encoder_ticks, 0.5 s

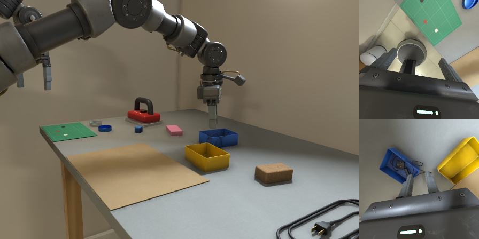R joints -51 147 -3 60 -32 53 -157, 597 -621 941, 9 -6 -99, -98 -18 -8, 32. L joints 149 -12 -132 94 -27 53 -155, 455 -41 1032, 0 0 -100, 0 -100 0, 110. Torso joints 598. Camera -254 -838 1153, 91 35 -23, 37 -93 3
1470,3719,2016,2729,1688,2655,261,32,3740,1914,551,3117,1739,2656,286,110,598

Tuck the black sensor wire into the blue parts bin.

1436,3715,1980,2734,1776,2656,88,0,3740,1915,552,3119,1739,2653,287,110,599
